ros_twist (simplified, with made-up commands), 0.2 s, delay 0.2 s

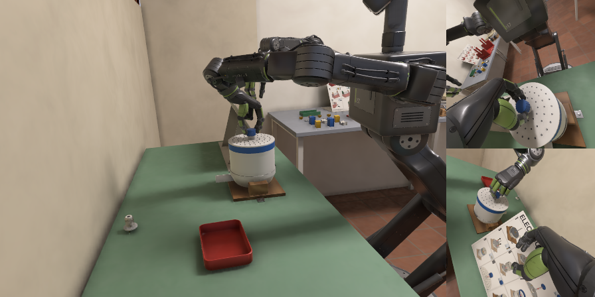R 446 -221 271, 0 1 -100, 72 69 1, 32, tips 15 23 124, 23 70 125, 6 70 125, -10 40 66, -22 39 59. L 492 69 203, 1 1 -100, 85 52 1, 24, tips 14 -29 124, 25 -67 125, 7 -68 125, -9 -40 62, -20 -39 56. Base. Camera 535 1030 457, 5 -95 -31, -100 -3 -7

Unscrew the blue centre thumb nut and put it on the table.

right_twist: {linear: {x: 0.000, y: 0.000, z: 0.000}, angular: {x: 0.00, y: 0.00, z: 0.00}}
right_gripper: {position: 0.032}
right_thumb: {thumb_x: 0.000, thumb_y: 0.000, thumb_z: 0.000}
right_index: {index_x: 0.000, index_y: 0.000, index_z: 0.000}
right_middle: {middle_x: 0.000, middle_y: 0.000, middle_z: 0.000}
right_ring: {ring_x: 0.000, ring_y: 0.000, ring_z: 0.000}
right_little: {little_x: 0.000, little_y: 0.000, little_z: 0.000}
left_twist: {linear: {x: 0.001, y: 0.000, z: 0.001}, angular: {x: -0.03, y: 0.02, z: 1.99}}
left_gripper: {position: 0.009}
left_thumb: {thumb_x: 0.006, thumb_y: 0.001, thumb_z: 0.002}
left_index: {index_x: 0.000, index_y: 0.000, index_z: 0.000}
left_middle: {middle_x: 0.000, middle_y: 0.000, middle_z: 0.000}
left_ring: {ring_x: 0.004, ring_y: -0.004, ring_z: -0.007}
left_little: {little_x: -0.002, little_y: -0.005, little_z: -0.005}
cmd_vel: {linear: {x: 0.000, y: 0.000}, angular: {z: 0.00}}
